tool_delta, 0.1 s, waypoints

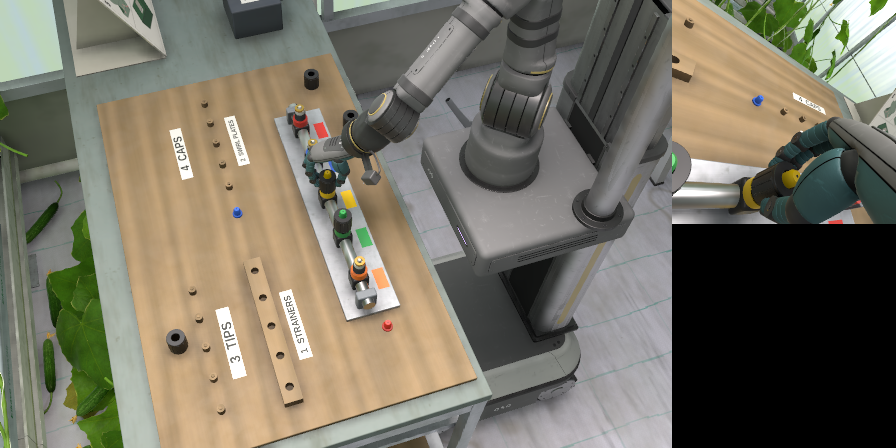R -15 1044 810, 1 100 0, -94 1 33, 22, tips 9 22 104, 20 55 105, 6 57 105. Base. Camera 1135, 0 82 57, 100 0 0

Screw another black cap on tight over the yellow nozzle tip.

R499500499499499575484t510525491i497486495m499487495 B500500500
